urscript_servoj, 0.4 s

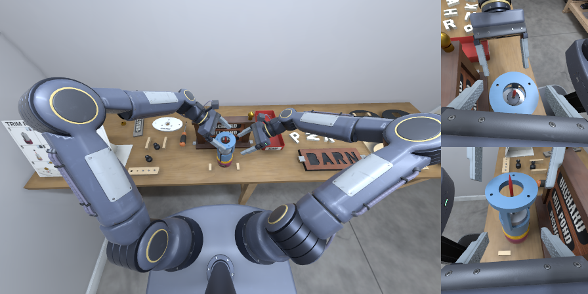R joints 47 39 47 107 3 48 81, 431 -127 165, -2 77 -64, 100 2 0, 92. L joints -10 36 9 96 26 55 77, 431 -48 223, -19 -68 -71, -96 28 -1, 108. Torso joints 587. Base. Head -3 56. Camera 44 -5 728, 55 -3 -83, -6 -100 0
servoj([0.8171, 0.6810, 0.8180, 1.8709, 0.0526, 0.8439, 1.4079]) # right
rq_move(42) # right
servoj([-0.1831, 0.6346, 0.1587, 1.6748, 0.4452, 0.9521, 1.3521]) # left
rq_move(4) # left
set_torso([0.587])
set_base([0.000, 0.000, 0.0000])
set_head([-0.0561, 0.9825])

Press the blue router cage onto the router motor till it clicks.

servoj([-0.1848, 0.6363, 0.1581, 1.6719, 0.4450, 0.9537, 1.3550]) # left
rq_move(94) # left
